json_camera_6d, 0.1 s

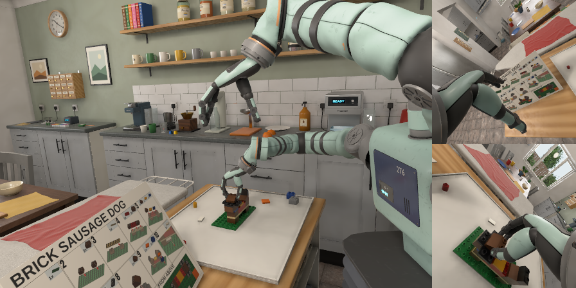R 57 183 1090, 3 98 22, -89 -7 45, 26, tips 14 19 105, 20 57 105, 5 57 105. L 29 -49 595, 6 97 22, 100 -5 -4, 81, tips 13 10 103, 18 -89 104, 3 -90 105. Base. Camera 1385, -6 -97 -22
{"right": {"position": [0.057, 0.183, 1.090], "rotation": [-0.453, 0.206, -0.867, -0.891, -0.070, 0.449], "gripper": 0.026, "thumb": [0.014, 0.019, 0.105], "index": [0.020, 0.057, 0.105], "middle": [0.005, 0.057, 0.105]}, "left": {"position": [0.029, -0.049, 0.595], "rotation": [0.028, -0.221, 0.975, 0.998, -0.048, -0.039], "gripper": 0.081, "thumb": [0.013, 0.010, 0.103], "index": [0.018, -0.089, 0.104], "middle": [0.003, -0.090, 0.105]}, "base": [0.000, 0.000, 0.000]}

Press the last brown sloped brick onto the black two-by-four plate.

{"right": {"position": [0.058, 0.187, 1.092], "rotation": [-0.453, 0.206, -0.867, -0.891, -0.069, 0.449], "gripper": 0.011, "thumb": [0.016, 0.047, 0.095], "index": [0.018, 0.043, 0.101], "middle": [0.004, 0.045, 0.100]}, "left": {"position": [0.029, -0.049, 0.595], "rotation": [0.028, -0.221, 0.975, 0.998, -0.049, -0.039], "gripper": 0.081, "thumb": [0.013, 0.010, 0.103], "index": [0.018, -0.089, 0.104], "middle": [0.003, -0.090, 0.105]}, "base": [0.000, 0.000, 0.000]}
